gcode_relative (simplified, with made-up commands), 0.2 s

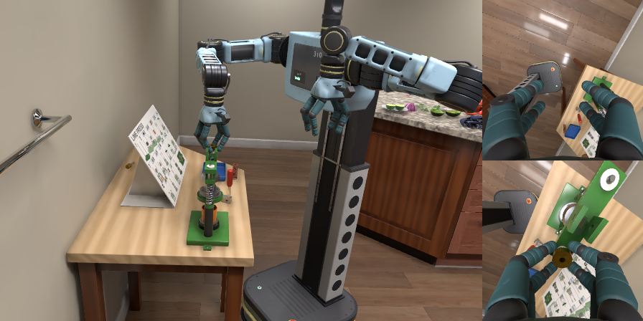R 471 -18 1033, 0 0 -100, 100 0 0, 15, tips 19 -16 131, 19 16 131, -19 16 131, -19 -16 131. L 303 279 1166, -1 0 -100, 98 -18 -1, 54, tips 18 35 131, 19 -35 131, -19 -36 131, -19 35 131. Base. Camera 1007 953 1455, -51 -77 -39, -84 53 6

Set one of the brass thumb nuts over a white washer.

T1 G91 G1 X0.1 Y0.0 Z-0.4 A0.0 B-0.1 C25.6 S3.2
T1 M100 (thumb) -0.3 6.7 0.2
T1 M100 (index) 0.0 -5.9 0.0
T1 M100 (middle) 0.0 -4.7 0.1
T1 M100 (ring) 0.0 4.9 0.0
